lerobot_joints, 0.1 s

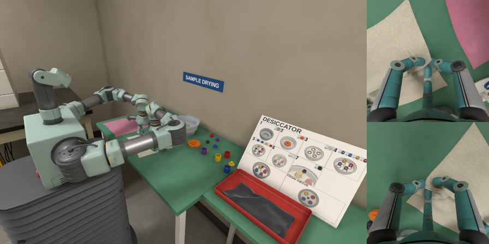R joints 97 19 -92 102 -124 119 134, 462 -69 15, -1 -13 -99, 3 99 -13, 16, tips 0 -15 145, 19 9 145, -11 6 144. L joints 97 29 -93 104 -127 119 120, 483 144 14, 2 14 -99, 7 99 14, 10, tips 0 12 144, 13 -8 144, -9 -6 143. Torso joints 246. Base. Camera -3 -817 616, 59 68 -44, 76 -65 3
{"right_j1.pos": 97.2, "right_j2.pos": 19.3, "right_j3.pos": -92.4, "right_j4.pos": 101.5, "right_j5.pos": -124.2, "right_j6.pos": 118.6, "right_j7.pos": 133.6, "right_grip.pos": 12, "right_thumb_x.pos": 0.0, "right_thumb_y.pos": -14.6, "right_thumb_z.pos": 145.0, "right_index_x.pos": 19.2, "right_index_y.pos": 8.8, "right_index_z.pos": 144.9, "right_middle_x.pos": -11.2, "right_middle_y.pos": 6.4, "right_middle_z.pos": 144.2, "left_j1.pos": 97.4, "left_j2.pos": 29.5, "left_j3.pos": -93.1, "left_j4.pos": 104.3, "left_j5.pos": -127.5, "left_j6.pos": 118.7, "left_j7.pos": 119.9, "left_grip.pos": 7, "left_thumb_x.pos": 0.0, "left_thumb_y.pos": 12.4, "left_thumb_z.pos": 144.1, "left_index_x.pos": 13.1, "left_index_y.pos": -7.7, "left_index_z.pos": 143.5, "left_middle_x.pos": -9.3, "left_middle_y.pos": -5.7, "left_middle_z.pos": 143.2, "t1.pos": 246.3, "forward.pos": 0.0, "left.pos": 0.0, "turn_left.pos": 0.0}

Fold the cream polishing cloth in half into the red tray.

{"right_j1.pos": 97.0, "right_j2.pos": 19.0, "right_j3.pos": -92.6, "right_j4.pos": 100.8, "right_j5.pos": -124.5, "right_j6.pos": 118.4, "right_j7.pos": 133.3, "right_grip.pos": 0, "right_thumb_x.pos": 0.0, "right_thumb_y.pos": -6.6, "right_thumb_z.pos": 141.7, "right_index_x.pos": 8.4, "right_index_y.pos": 5.0, "right_index_z.pos": 140.4, "right_middle_x.pos": -1.3, "right_middle_y.pos": 0.8, "right_middle_z.pos": 139.0, "left_j1.pos": 97.1, "left_j2.pos": 29.2, "left_j3.pos": -93.3, "left_j4.pos": 103.7, "left_j5.pos": -127.6, "left_j6.pos": 118.4, "left_j7.pos": 119.8, "left_grip.pos": 9, "left_thumb_x.pos": 0.0, "left_thumb_y.pos": 11.8, "left_thumb_z.pos": 144.0, "left_index_x.pos": 12.4, "left_index_y.pos": -7.2, "left_index_z.pos": 143.2, "left_middle_x.pos": -8.7, "left_middle_y.pos": -5.1, "left_middle_z.pos": 143.5, "t1.pos": 246.2, "forward.pos": -0.2, "left.pos": -0.1, "turn_left.pos": 0.0}
